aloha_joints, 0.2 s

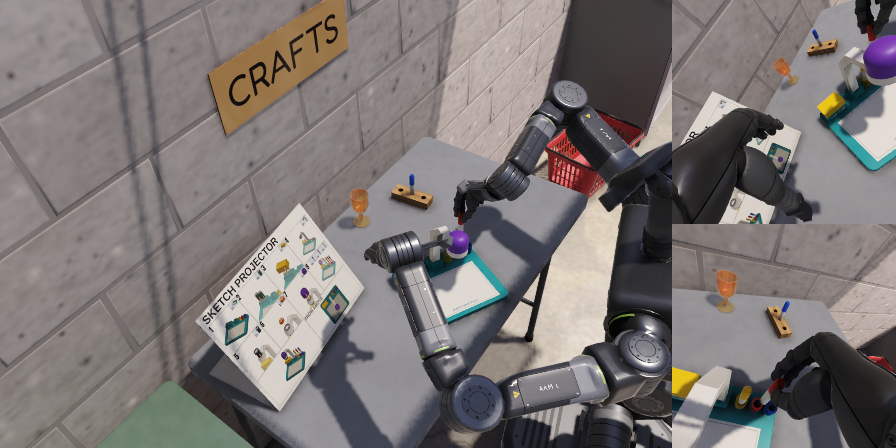R joints 124 38 -101 122 73 -101 137, 484 -162 176, 20 14 -97, 61 -79 1, 8, tips 14 32 125, 25 55 126, 6 55 126, -9 40 63, -21 38 55. L joints 104 41 -68 89 94 -78 -1, 564 143 241, 0 0 -100, -64 77 0, 96, tips 15 12 123, 21 -106 124, 4 -106 125, -13 -107 122, -28 -104 102. Torso joints 187. Base. Camera 239 937 1277, 35 -62 -70, -91 -40 -10
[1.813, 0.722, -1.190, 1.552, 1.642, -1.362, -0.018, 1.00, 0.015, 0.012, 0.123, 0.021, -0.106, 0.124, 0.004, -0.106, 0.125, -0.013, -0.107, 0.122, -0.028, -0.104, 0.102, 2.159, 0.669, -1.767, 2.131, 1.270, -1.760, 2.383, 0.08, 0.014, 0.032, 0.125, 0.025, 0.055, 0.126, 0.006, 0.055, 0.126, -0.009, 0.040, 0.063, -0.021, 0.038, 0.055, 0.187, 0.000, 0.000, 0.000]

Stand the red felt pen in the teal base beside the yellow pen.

[1.813, 0.723, -1.189, 1.553, 1.642, -1.362, -0.017, 1.00, 0.015, 0.012, 0.123, 0.021, -0.106, 0.124, 0.004, -0.106, 0.125, -0.013, -0.107, 0.122, -0.028, -0.104, 0.102, 2.107, 0.660, -1.794, 2.152, 1.207, -1.740, 2.429, 0.00, 0.016, 0.042, 0.122, 0.023, 0.049, 0.124, 0.006, 0.053, 0.124, -0.010, 0.040, 0.063, -0.020, 0.038, 0.054, 0.187, 0.000, 0.000, 0.000]
